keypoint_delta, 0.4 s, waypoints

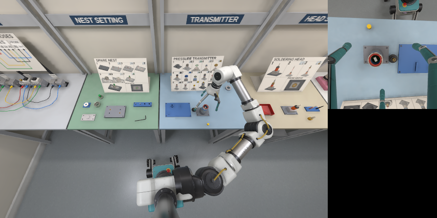R 309 794 432, -7 99 -13, -88 0 48, 175, tips 0 -96 200, 80 46 200, -81 47 200. Base. Camera 1777, 0 90 45, 100 1 0

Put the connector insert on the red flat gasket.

R496496511493503526508497480t500511500i492496499m509496500
